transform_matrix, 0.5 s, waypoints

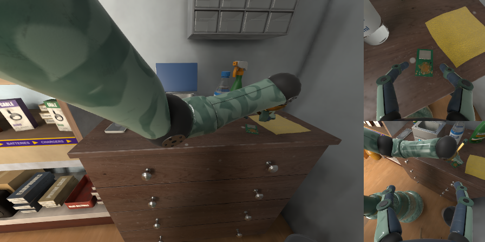R 341 -59 247, 12 76 -64, 98 -19 -4, 83, tips 0 -50 96, 0 49 97. L 548 111 55, 65 22 -73, 32 -95 -1, 45, tips 0 28 96, 0 -27 96. Camera 103 59 243, 67 58 -47, 66 -76 0
right matrix: 0.154 0.981 0.116 0.341 0.622 -0.187 0.760 -0.059 0.767 -0.044 -0.640 0.247; gripper: 0.083; thumb: 0.000 -0.050 0.096; index: 0.000 0.049 0.097
left matrix: 0.692 0.321 0.647 0.548 0.230 -0.947 0.224 0.111 0.685 -0.006 -0.729 0.055; gripper: 0.045; thumb: 0.000 0.028 0.096; index: 0.000 -0.027 0.096

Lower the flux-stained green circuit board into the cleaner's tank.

right matrix: 0.153 0.981 0.117 0.341 0.623 -0.187 0.759 -0.060 0.767 -0.043 -0.640 0.247
left matrix: 0.695 0.313 0.647 0.564 0.224 -0.950 0.219 0.115 0.683 -0.007 -0.730 0.009; index: 0.000 -0.028 0.096
